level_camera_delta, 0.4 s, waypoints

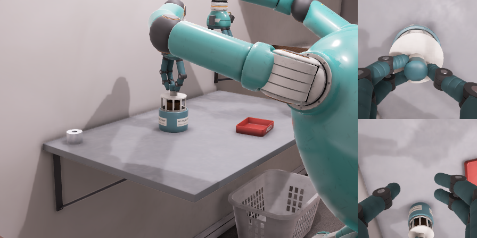R 137 253 1697, -1 100 0, 77 1 -63, 43, tips 0 -31 145, 12 29 146, -12 29 146. L -10 331 1514, 1 100 1, 56 0 -83, 19, tips 0 18 145, 12 -18 146, -12 -17 146. Base. Camera 1206, 0 28 96, 100 -2 0

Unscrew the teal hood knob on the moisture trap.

R500500500500500500501t500500499i500500500m500500500 L500503500499492501485t500476489i500519493m500517494 B500500500
